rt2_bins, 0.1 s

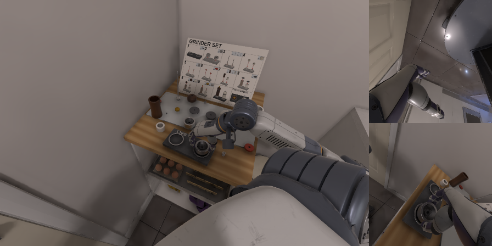R 345 -308 917, -1 0 -100, 87 50 0, 49, tips 15 13 124, 23 77 125, 6 77 125, -10 42 56, -22 41 51. L 118 216 583, -98 2 -21, -19 -46 87, 96, tips 15 12 123, 21 -106 124, 4 -106 125, -13 -107 122, -28 -104 102. Base. Head -37 47. Camera 114 -48 1413, 55 -41 -73, -60 -80 0

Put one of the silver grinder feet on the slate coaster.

0 128 128 127 128 128 128 164 128 128 128 128 128 128 128 128 128 128 128 128 128 128 128 128 128 128 128 128 128 0 128 128 128 128 128 128 128 128 128 128 128 128 128 128 128 128 128 128 128 128
